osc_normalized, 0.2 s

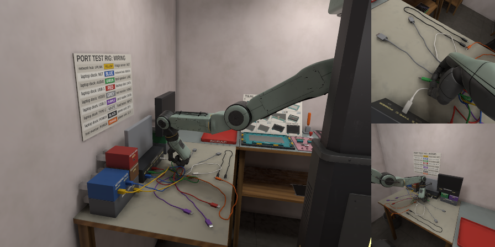R 337 626 17, 21 40 -89, 7 -92 -39, 0, tips 22 46 129, 25 64 131, 8 52 83, -13 48 73. Base. Camera -743 310 545, 94 23 -27, 24 -97 1

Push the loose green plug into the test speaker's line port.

[-0.014, 0.015, 0.062, 0.000, 0.000, 0.000, 1.00, 0.000, 0.000, 0.000, 0.000, 0.000, 0.000, 0.000, 0.001, -0.008, 0.000, 0.003, -0.011, 0.000, 0.000, 0.000]
